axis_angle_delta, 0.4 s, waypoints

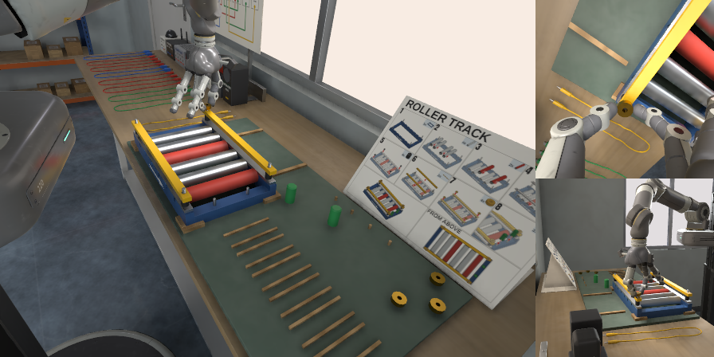R 414 602 946, 0 0 -100, -64 -77 0, 24, tips 0 -24 176, 30 125 157, 0 24 178, -30 125 157. Base. Camera 341 -391 1363, 24 78 -58, 97 -24 8

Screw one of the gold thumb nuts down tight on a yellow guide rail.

position: 0.0 0.0 -0.1; rotation: 0.00 0.00 -1.00 26.7; gripper: 0.7; thumb: 0.0 1.4 -0.5; index: 0.0 -0.7 0.6; middle: 0.0 -2.3 -1.0; ring: 0.0 -0.7 0.6
base: 0.0 0.0 0.0
